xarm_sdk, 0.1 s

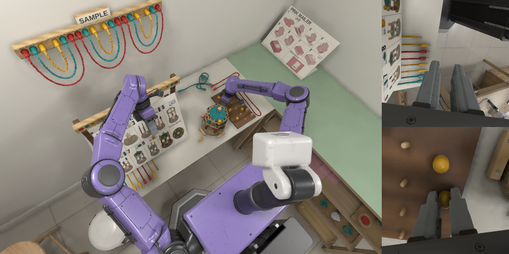R 499 -443 29, 0 0 -100, -35 94 0, 17. L 470 68 312, -50 1 -87, -87 2 50, 19. Base. Camera 122 215 1096, 31 -33 -89, -59 -80 9
right.set_servo_cartesian([499.1, -443.2, 29.5, 180.0, 0.0, -159.7])
right.set_gripper_position(154)
left.set_servo_cartesian([470.2, 67.5, 312.4, 150.1, 0.2, -91.4])
left.set_gripper_position(168)
base.move(0.0, 0.0, 0.0)

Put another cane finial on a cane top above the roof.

right.set_servo_cartesian([499.4, -443.3, 29.4, 180.0, 0.0, -159.7])
right.set_gripper_position(119)
left.set_servo_cartesian([470.5, 67.6, 312.2, 150.1, 0.2, -91.4])
